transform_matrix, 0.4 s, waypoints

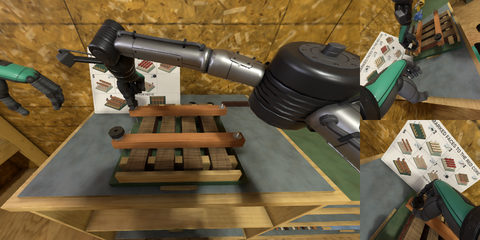R 574 173 516, 0 0 -100, 98 19 0, 24, tips 15 20 124, 15 72 126, 7 44 63, -10 43 56, -22 41 51. L 474 390 558, 0 0 -100, -44 90 0, 55, tips 15 -12 124, 21 -82 126, 4 -81 125, -13 -82 122, -28 -84 109. Base. Head 0 26. Camera 191 0 741, 78 0 -63, 0 -100 0
right matrix: -0.186 0.983 0.004 0.574 0.983 0.186 -0.003 0.173 -0.004 0.003 -1.000 0.516; gripper: 0.024; thumb: 0.015 0.020 0.124; index: 0.015 0.072 0.126; middle: 0.007 0.044 0.063; ring: -0.010 0.043 0.056; little: -0.022 0.041 0.051
left matrix: -0.897 -0.441 -0.001 0.474 -0.441 0.897 -0.001 0.390 0.002 -0.001 -1.000 0.558; gripper: 0.055; thumb: 0.015 -0.012 0.124; index: 0.021 -0.082 0.126; middle: 0.004 -0.081 0.125; ring: -0.013 -0.082 0.122; little: -0.028 -0.084 0.109
base: 0.000 0.000 0.000
head: 0.000 0.452

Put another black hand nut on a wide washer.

right matrix: -0.186 0.982 0.004 0.574 0.982 0.186 -0.003 0.173 -0.004 0.004 -1.000 0.518; gripper: 0.028; thumb: 0.015 0.017 0.124; index: 0.015 0.076 0.126; middle: 0.007 0.044 0.073; ring: -0.010 0.041 0.063; little: -0.021 0.039 0.057
left matrix: -0.897 -0.441 -0.001 0.474 -0.441 0.897 -0.001 0.390 0.001 -0.001 -1.000 0.558; middle: 0.004 -0.082 0.125
